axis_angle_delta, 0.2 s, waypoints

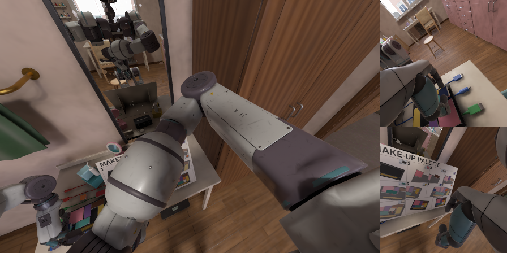R 282 92 217, 1 0 -100, 82 -57 1, 24, tips 24 27 133, 25 89 135, 9 54 92. L 351 495 37, 9 2 -100, 97 24 9, 12, tips 24 -35 134, 27 -78 136, 9 -55 78. Base. Camera 148 -18 758, 70 -16 -70, -22 -97 0

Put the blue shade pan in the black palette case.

right position: 0.0 0.0 0.0; gripper: 2.4; thumb: 0.0 0.0 0.0; index: 0.0 -0.1 0.0; middle: 0.0 0.0 0.0
left position: -0.1 -0.1 -0.3; rotation: -0.09 0.95 0.30 1.7; gripper: 0.0; thumb: 0.1 -1.0 -0.4; index: 0.1 0.9 -0.4; middle: 0.0 0.0 0.0
base: 0.0 0.0 0.0
